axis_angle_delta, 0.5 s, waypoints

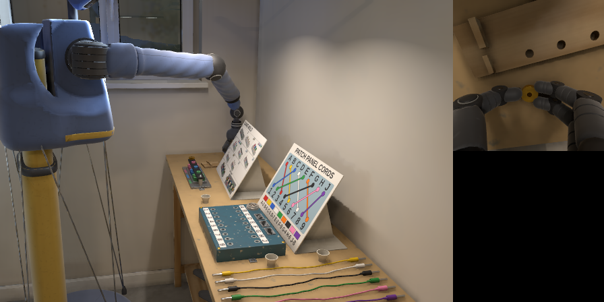R 911 139 866, 0 -1 -100, -89 45 0, 19, tips 0 -22 158, 15 19 160, -15 19 160. Base. Camera -225 -1920 1566, 45 85 -27, 89 -46 2

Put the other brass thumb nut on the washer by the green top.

position: -1.7 -0.8 3.1; rotation: 0.02 -0.07 1.00 1.6; gripper: 0.4; thumb: 0.0 0.4 -0.1; index: 0.0 -0.3 -0.1; middle: 0.0 -0.4 -0.1
